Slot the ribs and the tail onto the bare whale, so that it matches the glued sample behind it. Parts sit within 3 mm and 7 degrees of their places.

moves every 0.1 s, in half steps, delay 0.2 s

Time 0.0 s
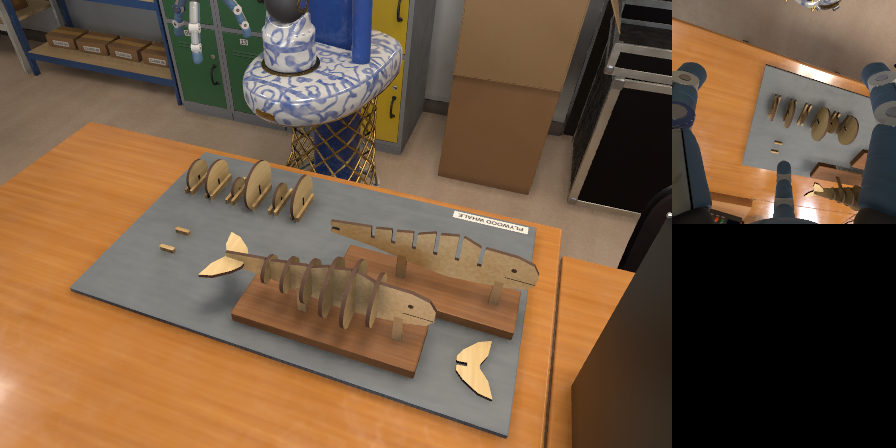C542 R441608504501600500584500446142t500418647i571541647m429541647e470532578

hold
B500502500
B501507500
B502515500
B504522500
B505529500
B506536500
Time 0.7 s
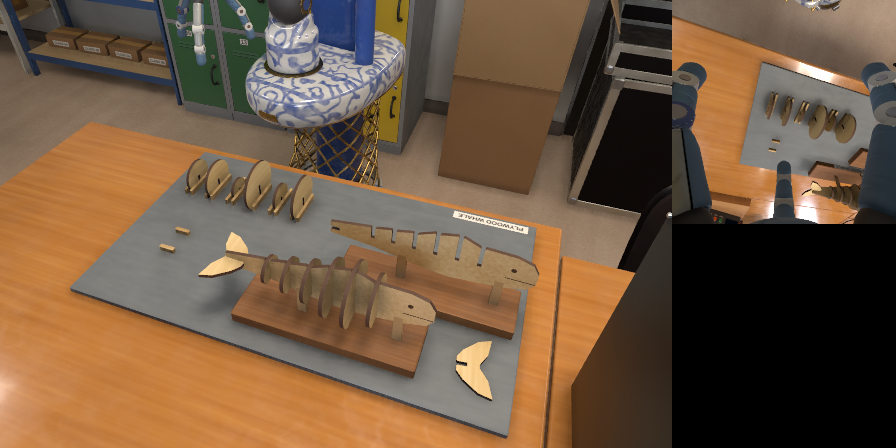C542 R445608501501600500584499446142t500418647i571541647m429541647e474532575

B506542500
B507547500
B508551500
B509555500
B509559500
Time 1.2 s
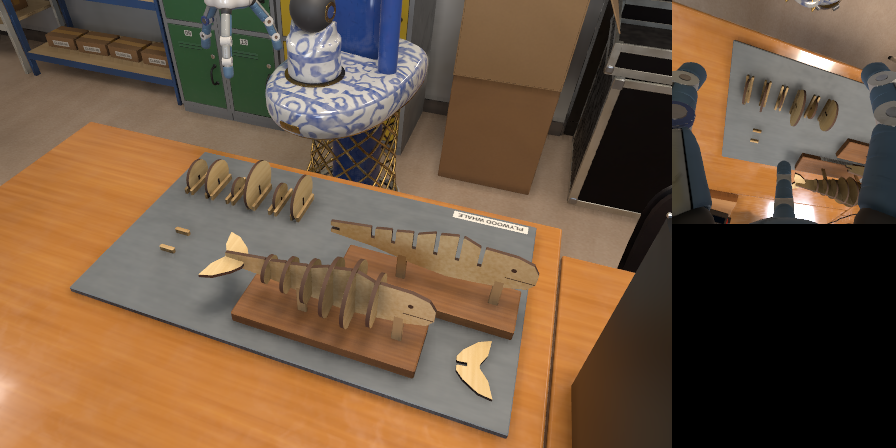C542 R462608486501600500584499446142t500418647i571541647m429541647e491532559

B509560500
B509561501
B509561501
B510560500
B509558500
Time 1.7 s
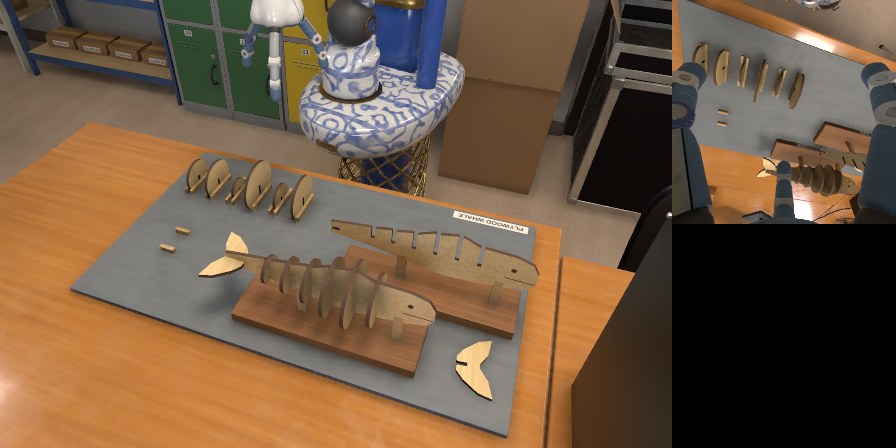C542 R486608464501600500584500446142t500418647i571541647m429541647e515532538

B509555500
B508551500
B507547500
B506542500
B506536500
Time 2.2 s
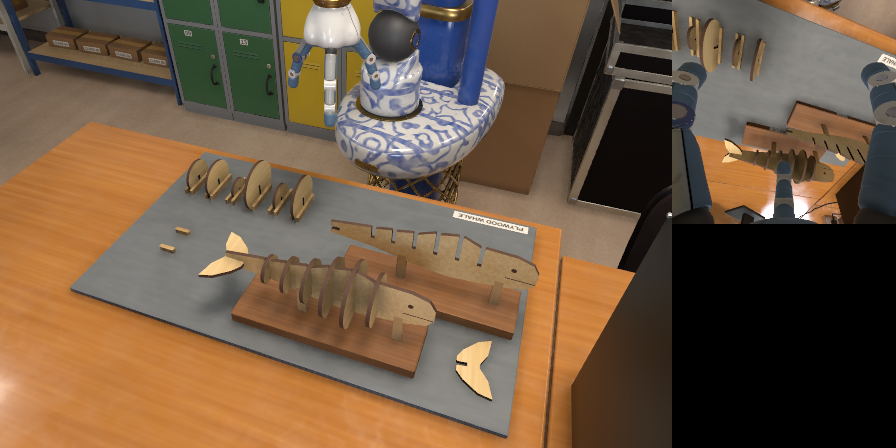C542 R507608445501600500584500446142t500418647i571541647m429541647e537532519

B505529500
B503522500
B502515500
hold
hold
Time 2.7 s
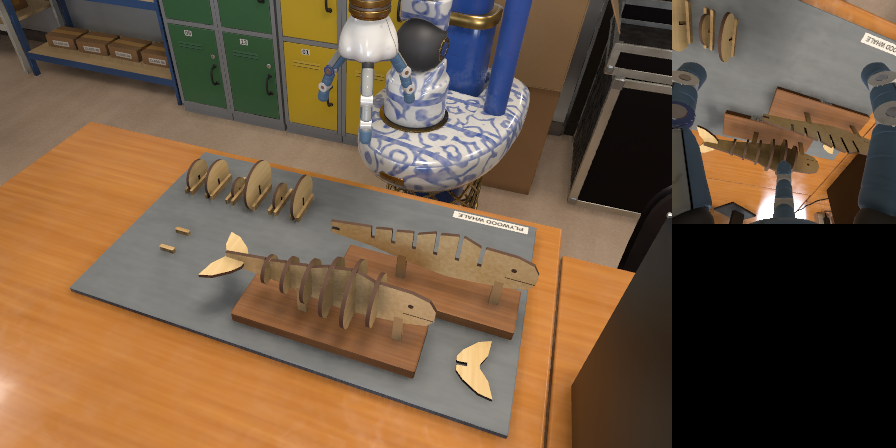C542 R518608435500600500584500446142t500418647i571541647m429541647e547532509

hold
hold
hold
hold
R498494502500502500500
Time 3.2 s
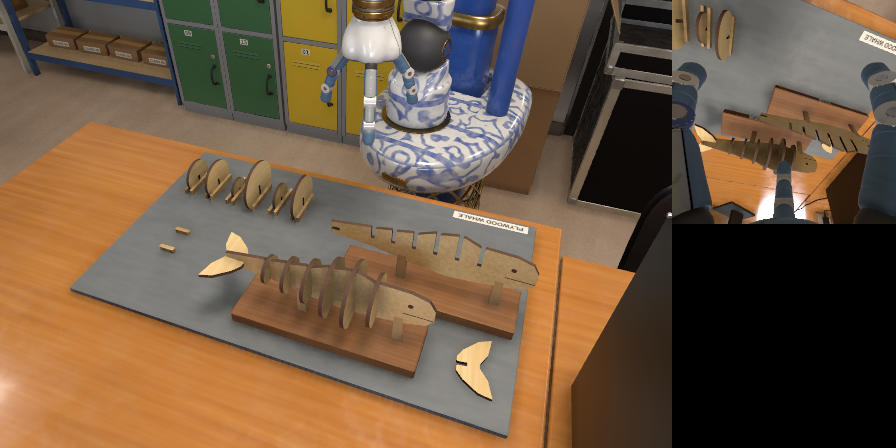C542 R518608435501600500584500446142t500418647i571541647m429541647e548532509

R494488503498506500500
R485486508496516500500
R475490511494526501500
R465498516492534501500
R456504519490542503500
R448510523488552505500
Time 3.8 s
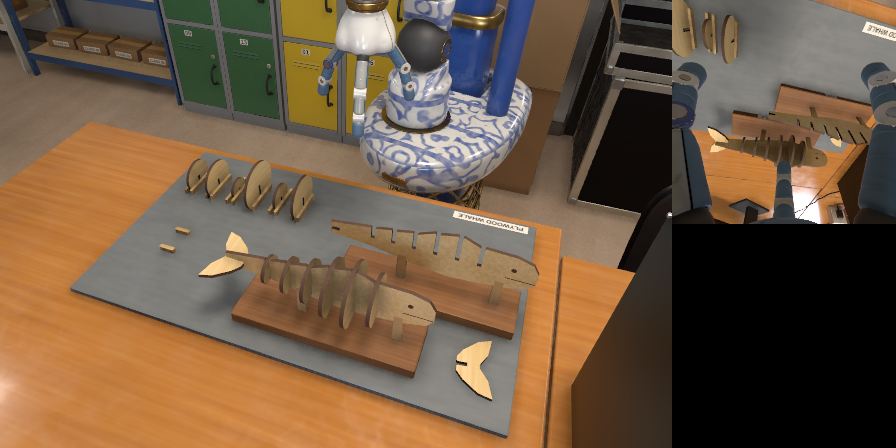C542 R514606437500600497576498435142t500418647i571541647m429541647e549532512

R442516526489560507500
R439520528487564507500
R437524529487566509500
R436528527489566513500
R438532526491566513500
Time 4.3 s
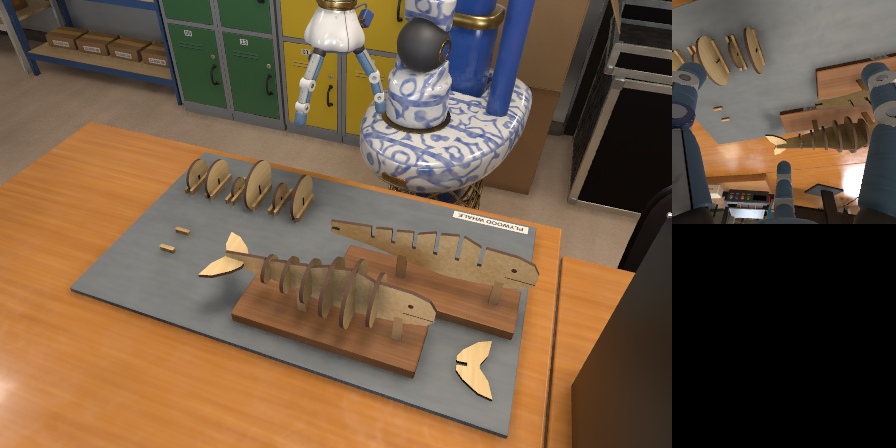C542 R499610443491599488534491406142t500418647i571541647m429541647e551532515

R438536526493566515500
R438542526493566515500
R438546522496566517500
R438550524498566516500
R442552522500560516500
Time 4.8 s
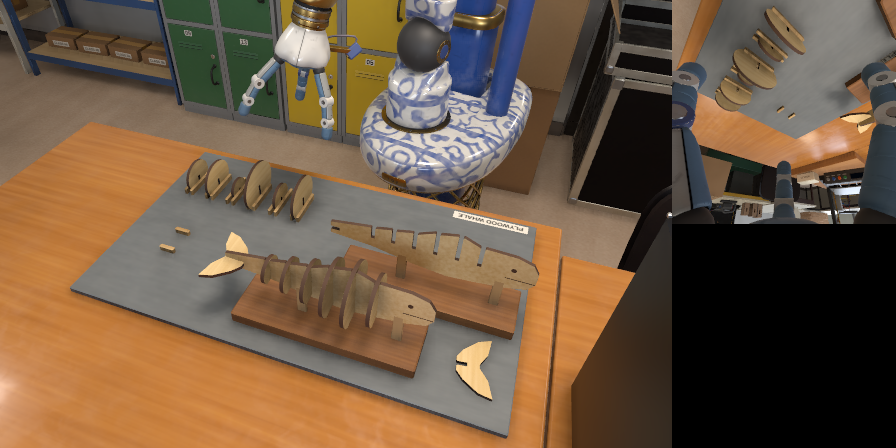C542 R482620450473596492475485404142t500418647i571541647m429541647e547532512

R448556519501554514500
R455558517503546512500
R463558512503538510500
R475554509503526508500
R484546506501516506500
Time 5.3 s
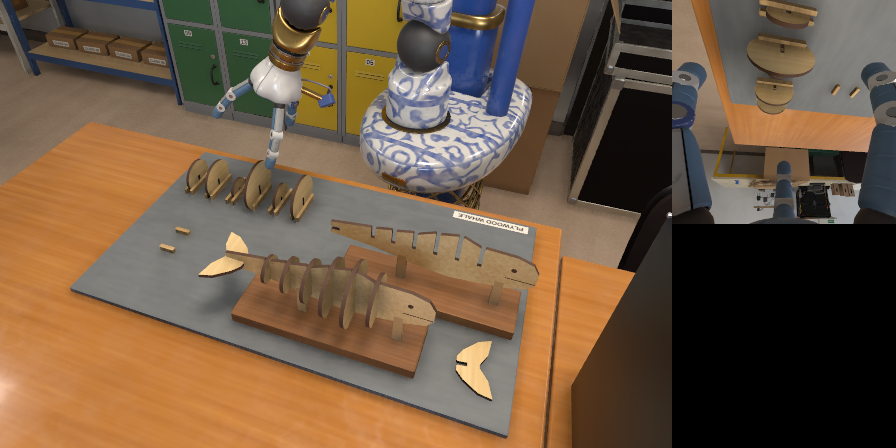C542 R468634456462592510434481427142t500418647i571541647m429541647e535534501

R494532503500508502500
R498518500
R500508500
hold
hold
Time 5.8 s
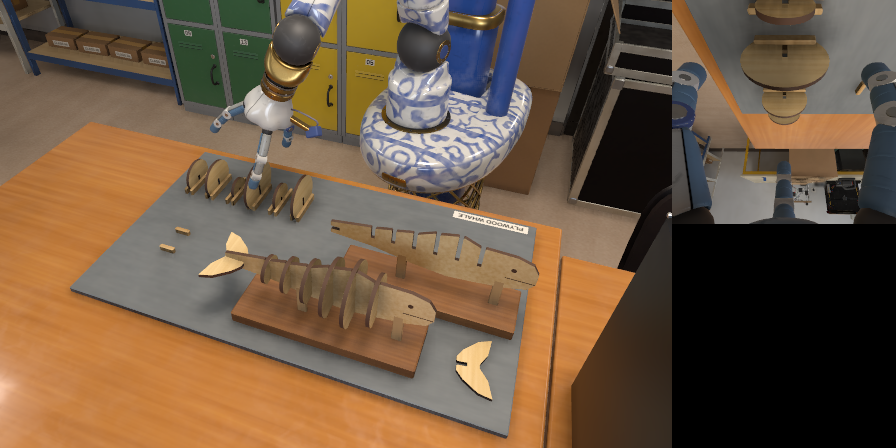C542 R465643457461591515427479435142t500418647i571541647m429541647e531536496

hold
R494508501t500505500i496498500m504498500
R488520503
R482534504t500504500i496498500m504498500
R481544506i498499501m502499501
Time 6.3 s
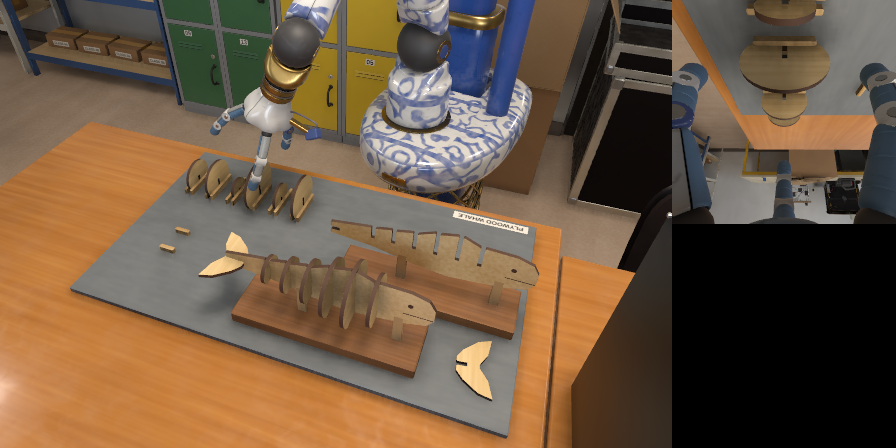C542 R464645457461591515427479435140t500422647i567539647m433539647e530537495

R479546508t500506502i491495503m509495503
R481542508t500500501i499500500m501500500
R486530505t500504501i493496501m507496501
R492520503t500498499i503502498m497502498
R496510502t500503500i497498501m503498501
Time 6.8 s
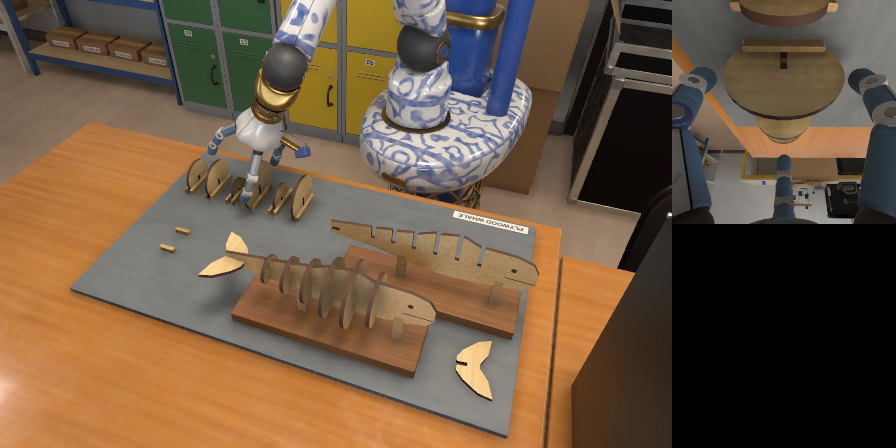C542 R459656458461591515427479435129t500426648i562536648m438536648e523540489

Rt500498498i505502498m495502498
Rt500498499
hold
Rt500504500i497498500
Rt500504500i494497501
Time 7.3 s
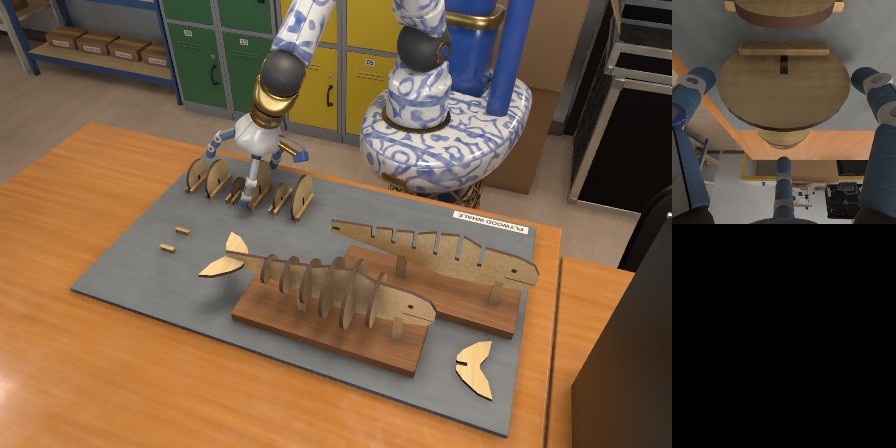C542 R458657459461591515427479435134t500425647i565537647m435537647e522541488

Rt500504500i494497501
Rt500503500i495497501
Ri495497500
Ri494496501
Rt500502500
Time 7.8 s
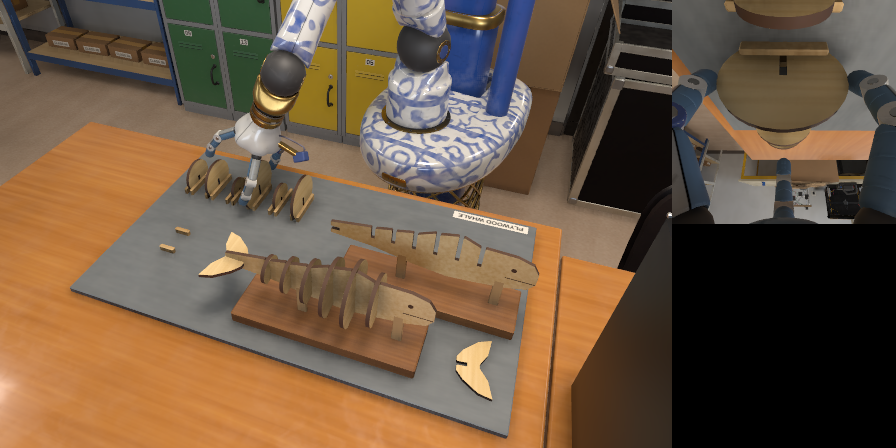C542 R458657459461591515427479435127t500429647i559534647m434537646e522541488

hold
hold
Rt500503500
Rt500504500
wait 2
R500490500
R500480500
R502464500
R506448495
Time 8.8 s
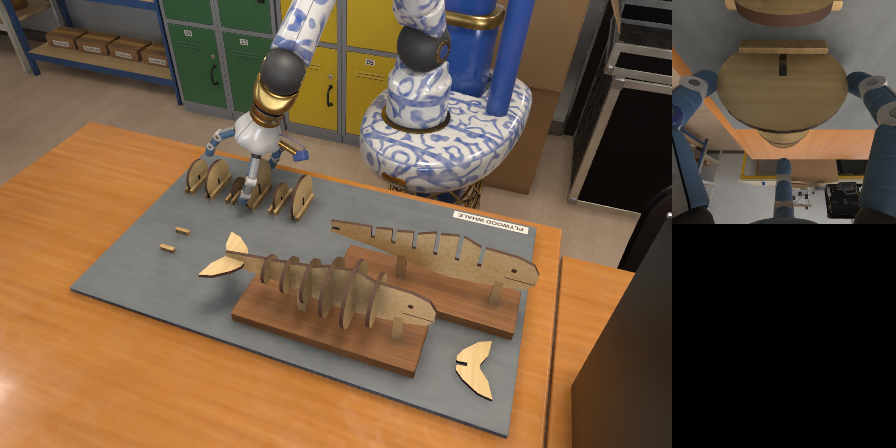C542 R458655459461591515427479435126t500430646i558534647m434537646e523540489

R520432484
R537426470
R554428456
R565434447500500502500
R574442440
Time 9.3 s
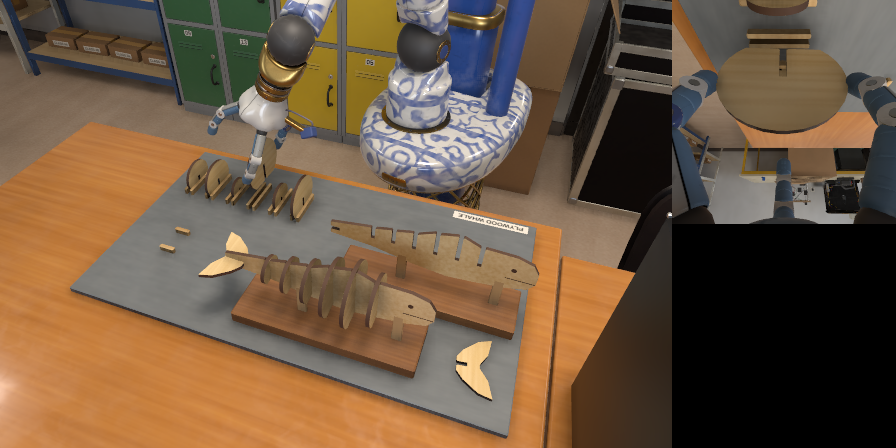C542 R466639453461591514427479435126t500430646i557535648m434537646e532536496

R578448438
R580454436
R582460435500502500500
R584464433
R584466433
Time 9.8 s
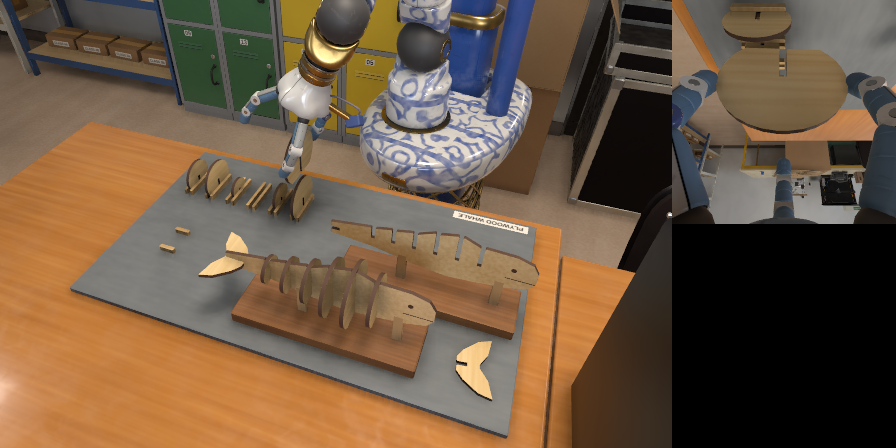C542 R486625437459590515428478435126t500430646i557535648m434537646e539535496

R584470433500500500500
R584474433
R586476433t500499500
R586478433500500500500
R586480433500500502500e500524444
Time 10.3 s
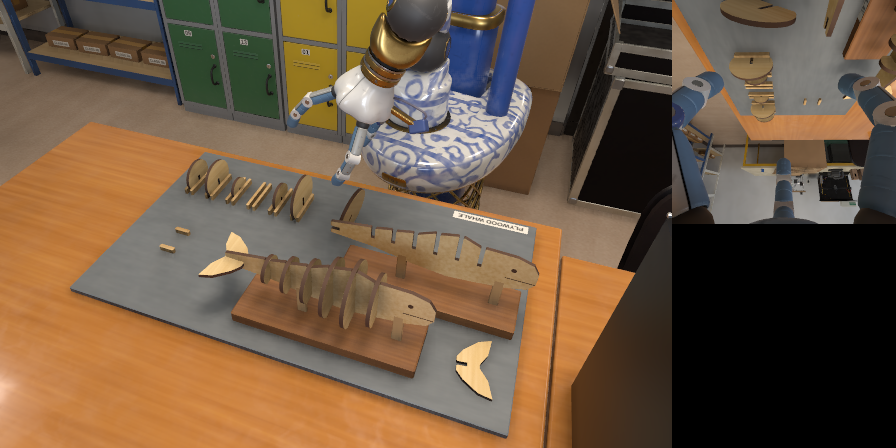C542 R509617419459590515427478435121t500433646i554531648m434537646e541537487

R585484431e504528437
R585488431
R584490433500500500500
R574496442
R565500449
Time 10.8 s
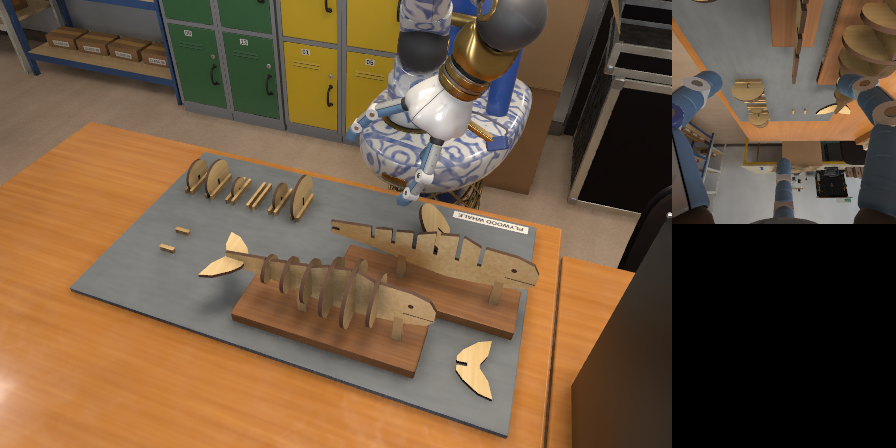C542 R532613402458589516428477435122t500431646i554531648m434537646e544545471

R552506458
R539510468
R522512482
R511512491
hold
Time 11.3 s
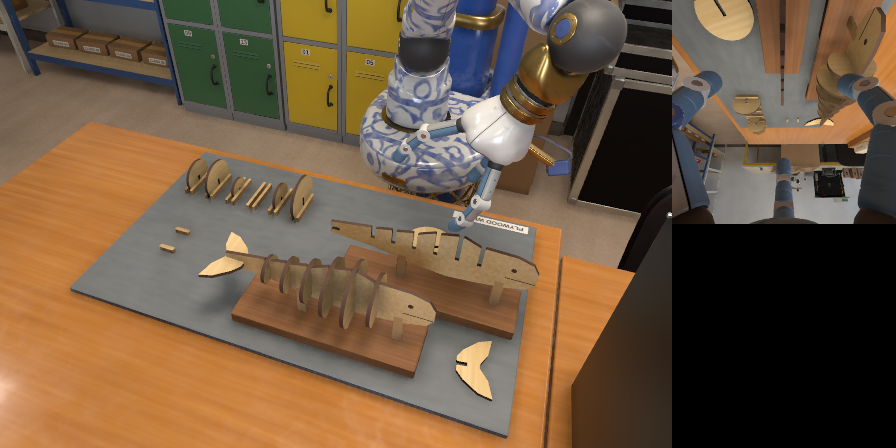C542 R544614392458589516428477435122t500431646i554531648m434537646e549553460

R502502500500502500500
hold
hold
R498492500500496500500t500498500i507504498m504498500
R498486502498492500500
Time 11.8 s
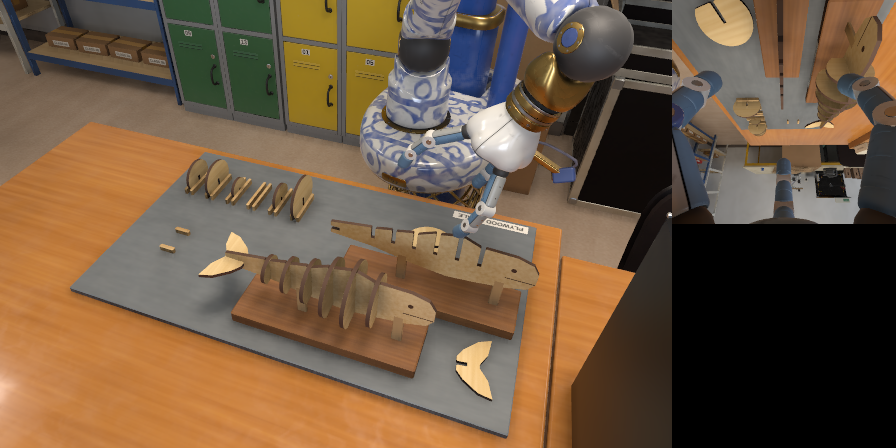C542 R545615391458589516427477435122t500431646i554531648m434537646e549553459

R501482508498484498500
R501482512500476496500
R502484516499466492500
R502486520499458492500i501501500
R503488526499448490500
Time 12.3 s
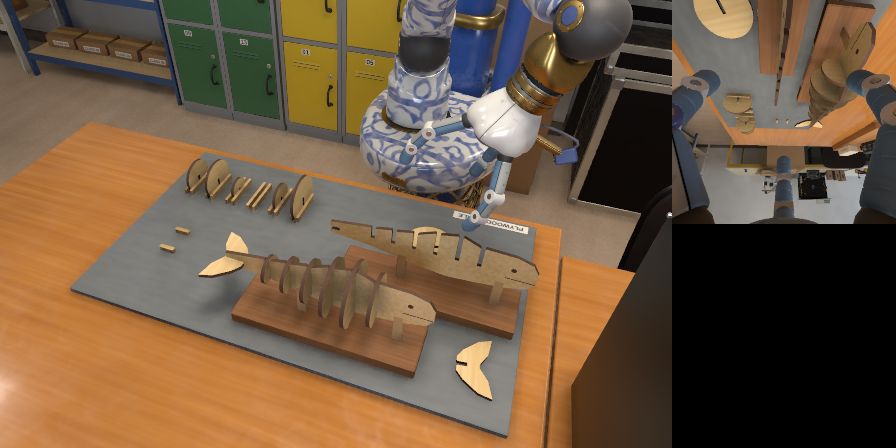C542 R545612393459591508439479424125t500430646i560535646m438535646e548548466

R501492528501440488500
R501498528503436488500
R503502528503434488500
R503504528505434487500
R501508530507434487500
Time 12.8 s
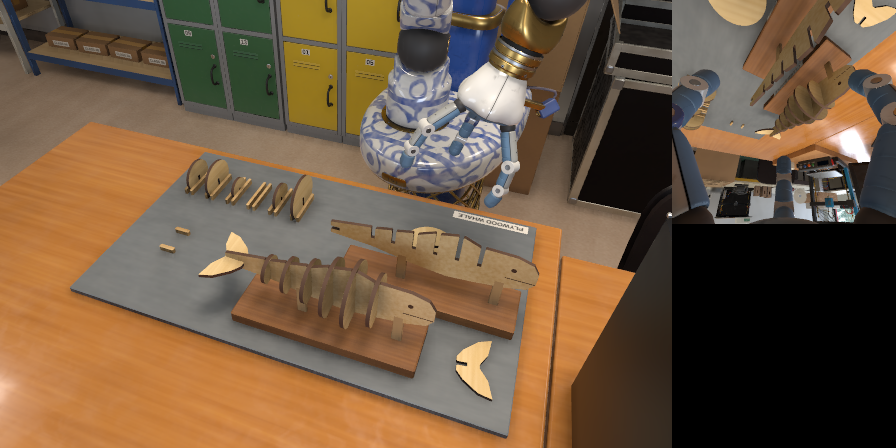C542 R546611400469594488486483402126t500429646i561535646m438535646e545538484

R501512528509434489500
R501516528511434491500
R501520528511434491500
R501526526511434493500
R501532526514432495500
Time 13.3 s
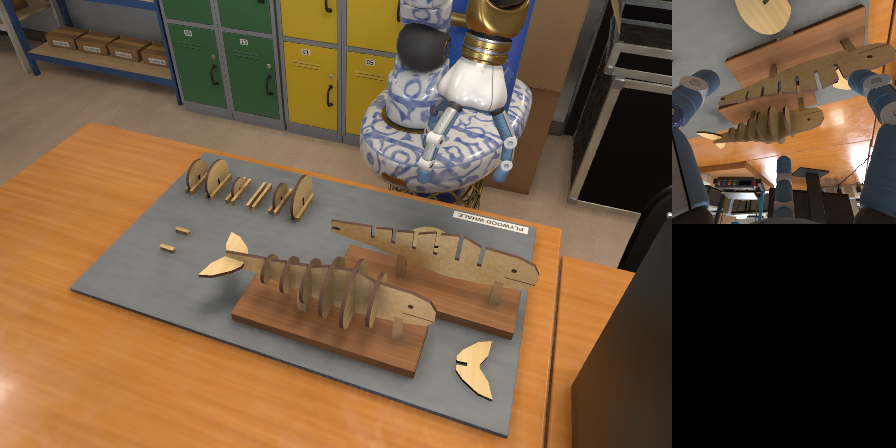C542 R547615407488598483543489410126t500429646i561535646m438535646e545534496

R501538526514432497500
R501546526514434497500
R503554526514434499500
R502564524512438501500
R502570522512444501500
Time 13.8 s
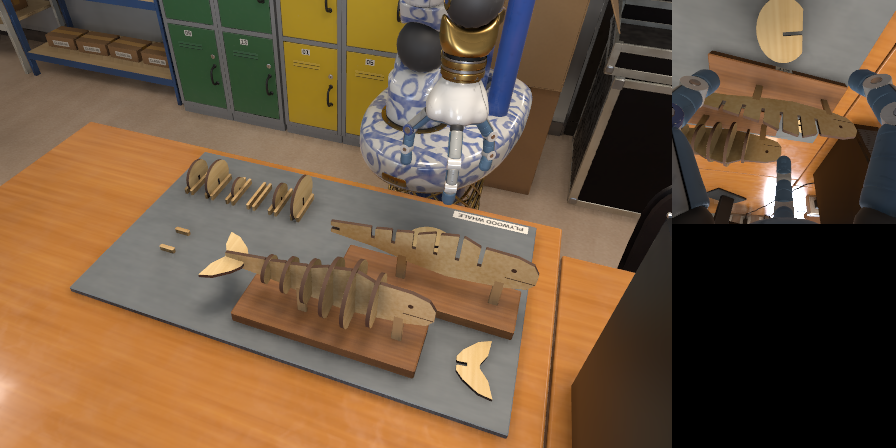C542 R548626414500600491587496450126t500429646i561535646m438535646e542534495

R502580518510452501500e466516461
R501588514508460503500
R501586512504470504500
R503576508502482502500
R502560504500490500500
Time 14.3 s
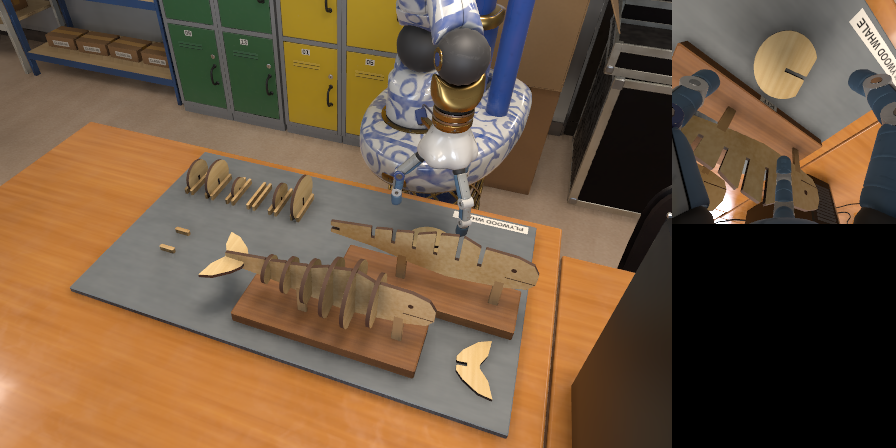C542 R548647419500600499599500489126t500429646i561535646m438535646e535539485

R500548502500496500500
R500532502
R500520500
hold
R500502500
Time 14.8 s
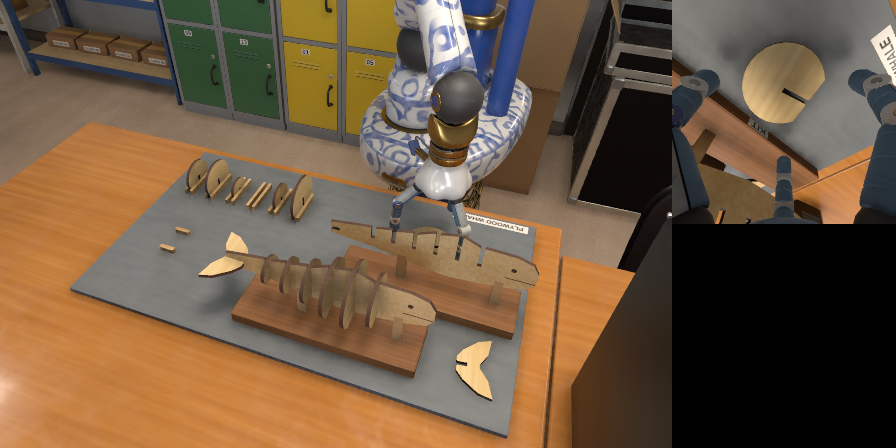C542 R548659419500600500600500493126t500429646i561536646m438535646e532542478

hold
hold
R498510504500498500500t500503500i497498500m503498500
R499524506t500503501i496498501m504498501
R499536506500498500500t500508502i490494502m510494502
R498540504t500500501i499499500m502499500
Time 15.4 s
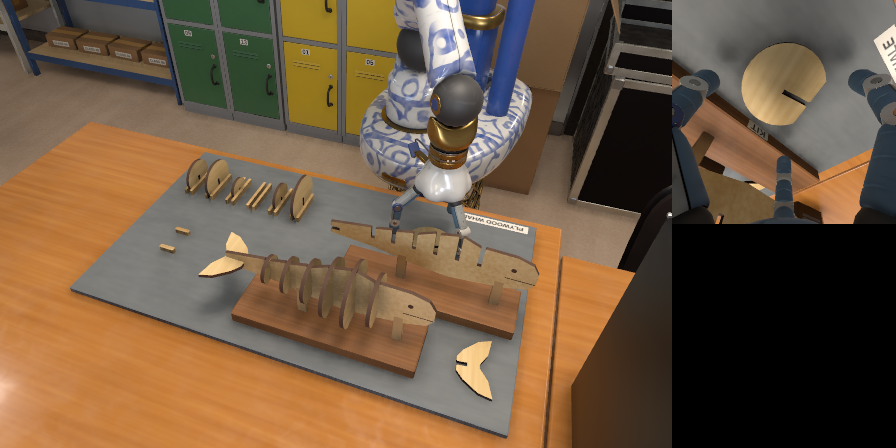C542 R548661420500600500600500494123t500431646i560535647m440535646e532543477

R498534502t500504501i493496501m507496501
R500524500t500498499i503502499m497502499
Rt500501500i497498500m502499500
Rt500498499i504502499m496502499
Ri504503499m497502499
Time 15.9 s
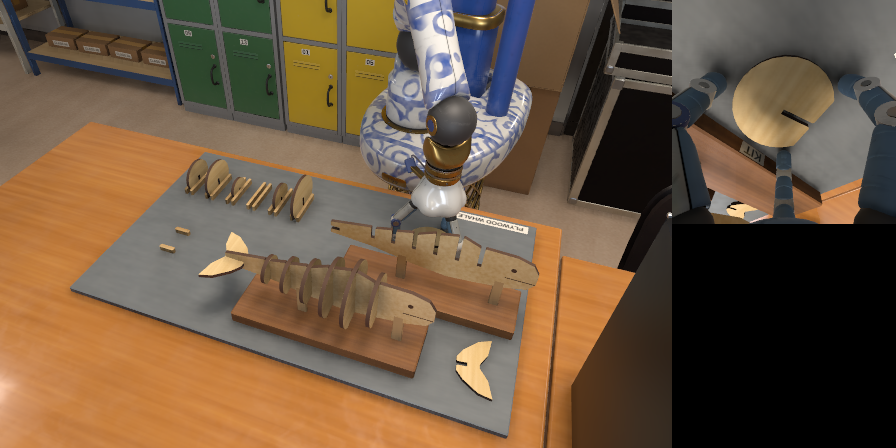C542 R548669421500600500600500495112t500435647i554531647m445531647e530546473

Ri505503499
Rt500505500i499499500m502499500
Rt500507500i496498500m504498500
Rm504497500
Ri496498500m504498500
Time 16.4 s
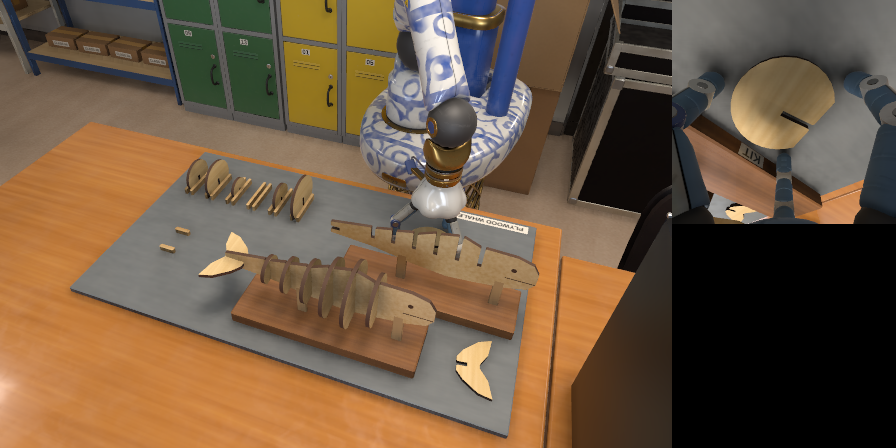C542 R548669421500600500600500495114t500436647i557533647m444532647e531546473

Ri496497500m504497500
Ri496497500m505498500
Rt500502500i496497500m504498500
Rt500503500i496498500m505498500
Rt500503500i495498500m504497500
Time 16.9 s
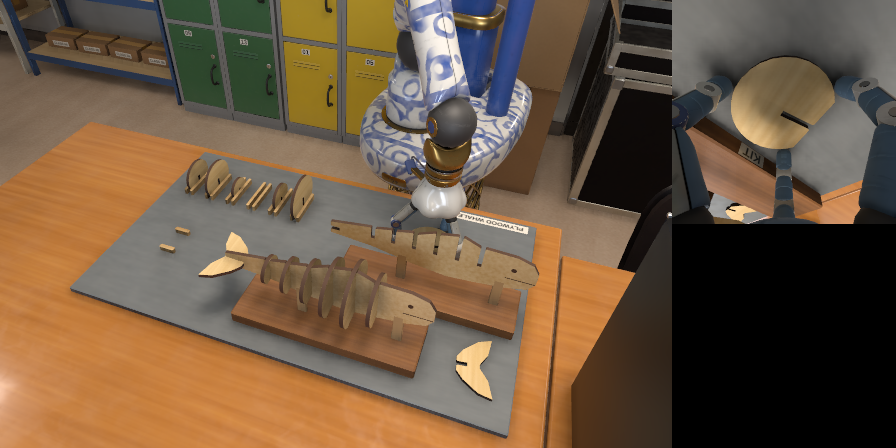C542 R548669421500600500600500495100t500441647i550528647m451528647e531546473

Rt500503500i499500500m500499500
Rt500502500i496498500m504498500
Rt500505500i492495500m508496500
hold
Rt500506500i492495500m509495500
hold
Rt500507500i492495500m508496500
Ri491495500m508495500
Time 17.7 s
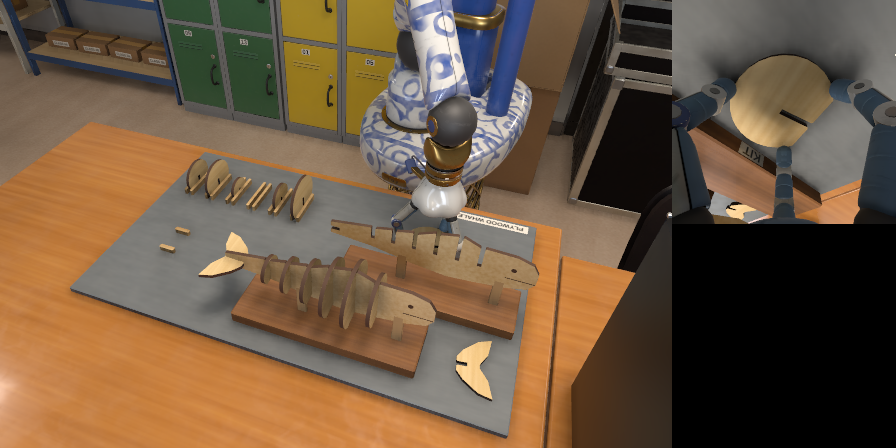C542 R548668421500600499600500495091t500445647i546527646m456526646e531546473

Rt500507499i490494499m508495499
Rt500506500i490494499m509495499
R498504502t500505500i490494499m511494499
R496502504500506500500t500505500i489494499m512494499
R495502509500514500500
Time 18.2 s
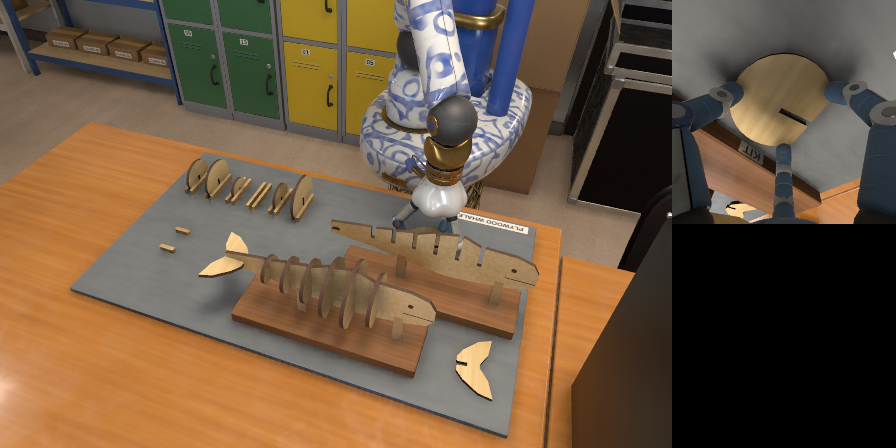C542 R548668421500600500600500495083t500451646i543524646m457524646e531546473

R492502517500526500500
R489504525500538500500
R485504530502548500500
R483502532502554500500
R481502532500556500500
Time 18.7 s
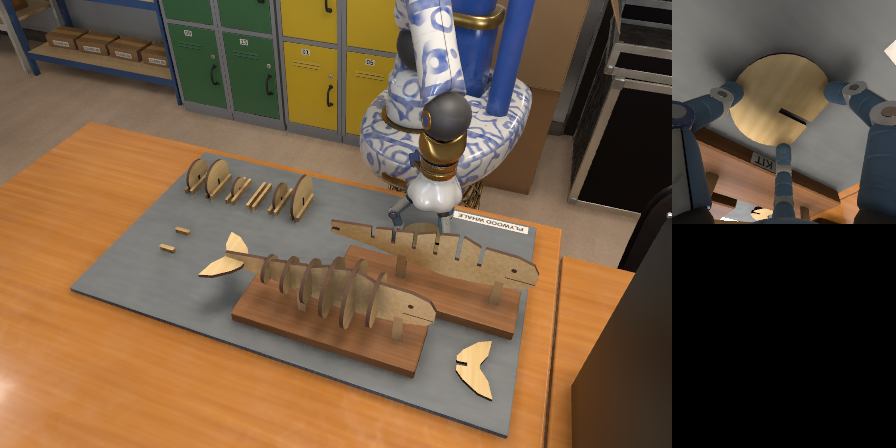C542 R546668425500600500595500468083t500451646i543524646m458524647e532543476

R481504532500558500500
R481504528502556500500
R481504528502556500500
R481504526502556500500
R479504526502556500500
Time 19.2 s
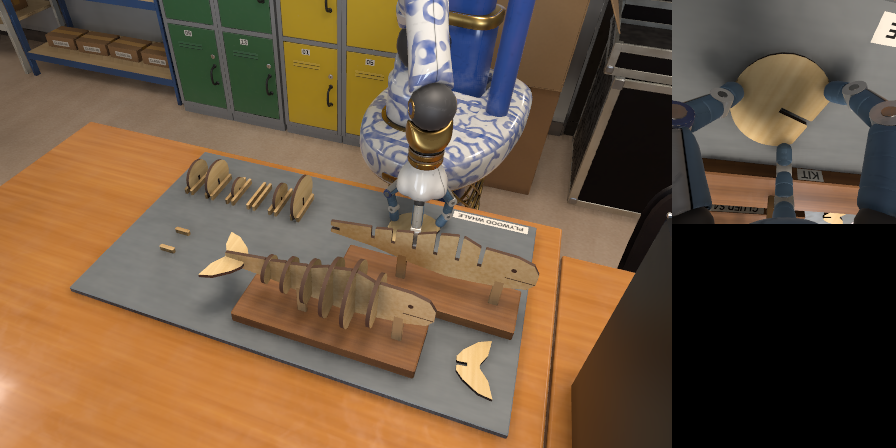C542 R541668432500600499568499426082t500451646i543524646m458525647e536540481

R476504525502556500500
R476504523502558500500
R476504521502558500500
R476504521500558500500
R474504521500556500500
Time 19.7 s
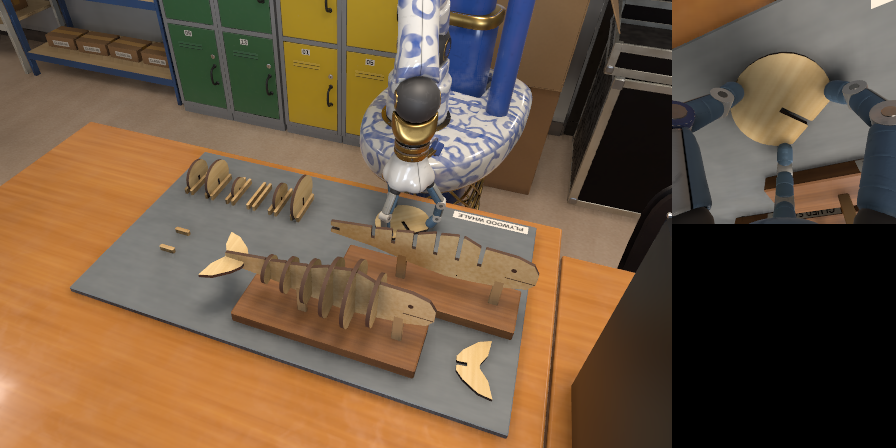C542 R536668438500600500523500403082t500451646i544524646m459525647e537539484

R474504519502556500500
R473504515502556500500
R473504515500556500500
R473504513500558500500
R471504513500558500500
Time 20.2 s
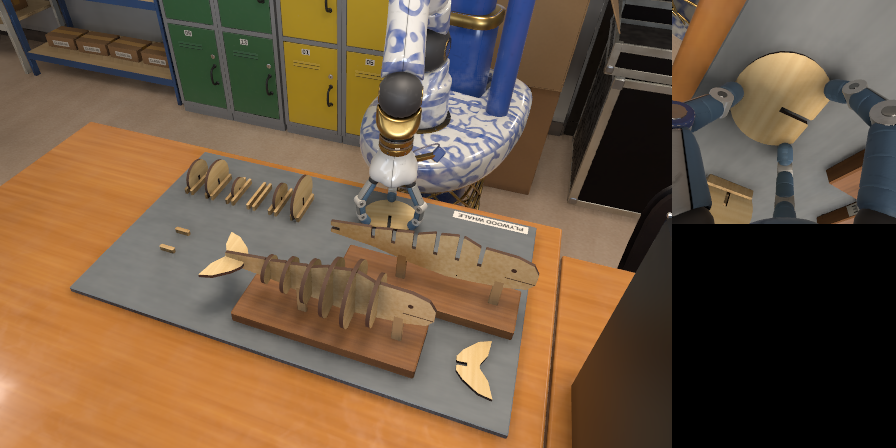C542 R529668442500600500474499404082t500450647i544523647m459525647e538538486

R471504511500556500500
R469504509500556500500
R469504507500556500500
R468504505500556500500
R468504505500556500500
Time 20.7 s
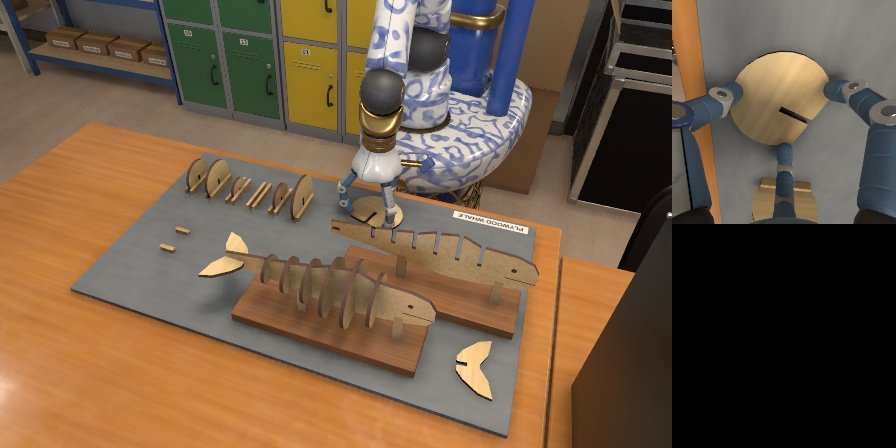C542 R522668444499600500430499429082t500450647i544523646m459525647e537538486

R466502503500558500500
R466502501500558500500
R466504501500556500500
R466504499500556500500
R464502498500556500500
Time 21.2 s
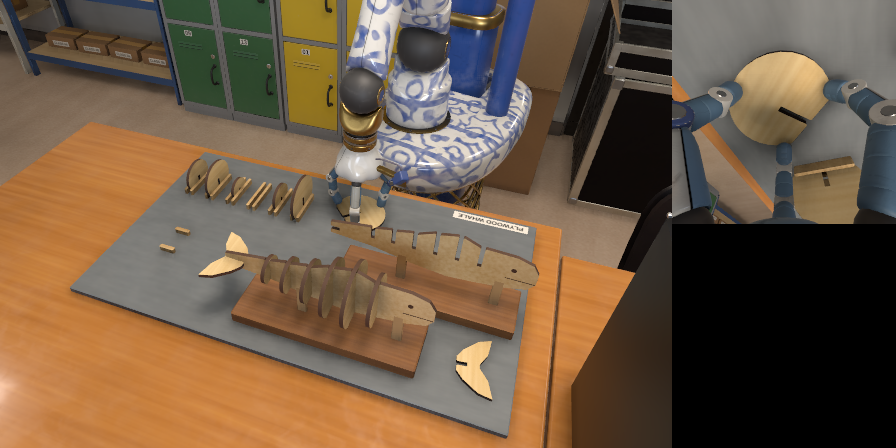C542 R513668444500600500404500472082t500449647i544522646m459524647e536539485

R463502496498556500500
R465504496498554500500
R470504497500548500500
R473504495500540500500
R479504496500528500500
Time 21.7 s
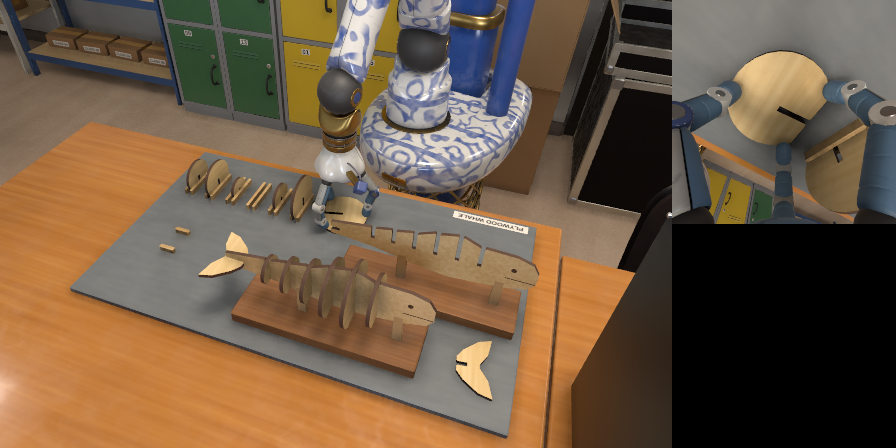C542 R505668443500600500402500520082t500448647i543523646m459523647e534540482

R486504497500518502500
hold
hold
hold
R498504500t500506500i491497499m508496499
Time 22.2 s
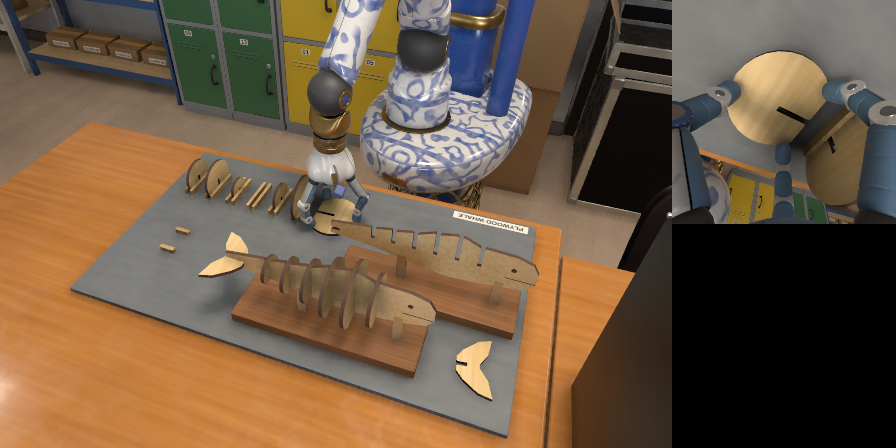C542 R502668443500600500406500534082t500448647i542523646m459522647e534541480

Rt500499500i499502500m500501500
Rt500492500i509507500m491507500
Rt500490500i512509500m487509500
R500506500t500489500i513508500m486510500
Rt500491500i506504500m493504500
R502504500500500500500t500493500i502501500m498501500
R500500500t500498500
R500498500t500502500
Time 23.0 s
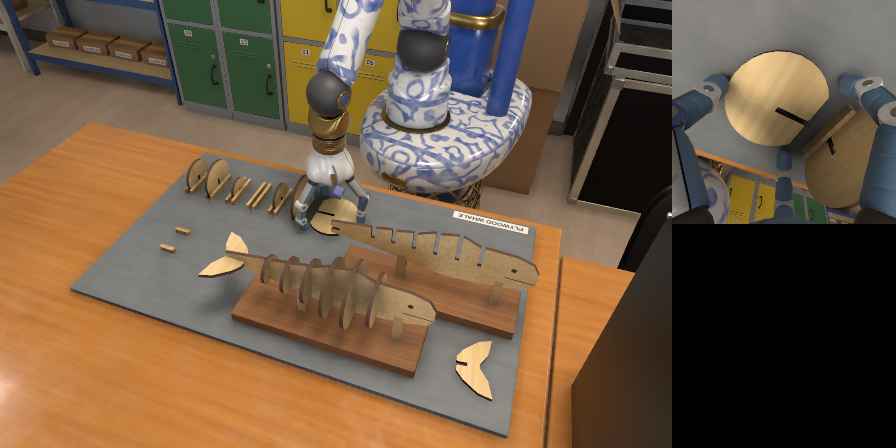C542 R502669443500600500406500534112t500435647i555531647m445532647e534541480

R500494500t500503500
R500486500t500503500
R500474500
R500462500
R500456500
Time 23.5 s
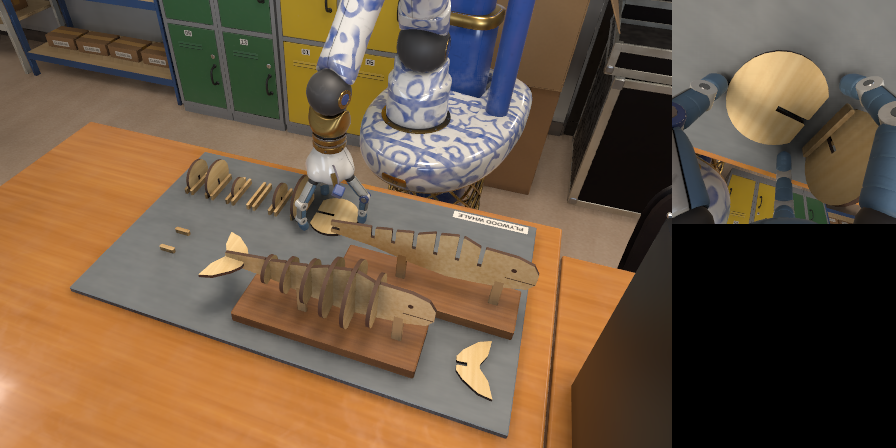C542 R502667443500600500406500534111t500437647i555531647m445532647e535540482

R500464500
R500482500
hold
hold
R502496500500500502500t500502500i498499500m502499500
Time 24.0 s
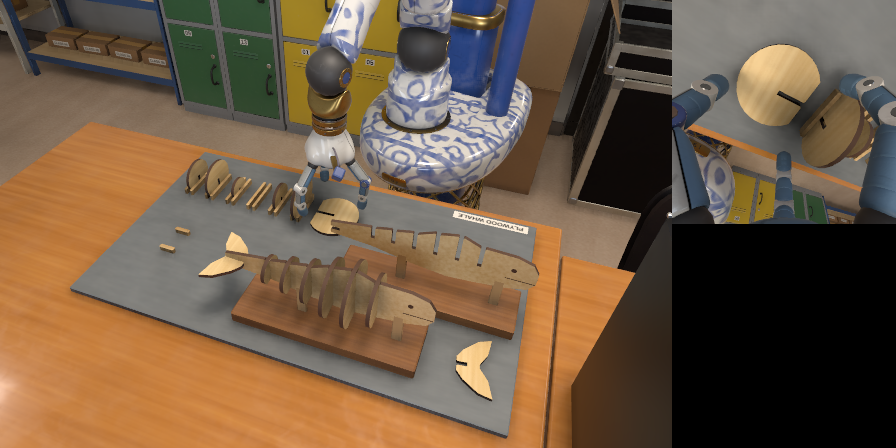C542 R502659443500600500406500534110t500437647i555531647m445531647e537538487

R504490498503500506500t500507500i493496500m507496500
R510488495503500512500t500511500i490494500m510494500
R516490494506500517500i490494500m510494500
R521492494508500523500t500506500i490494500m510494500
R527492489511500527500t500504500i490494500m510494500
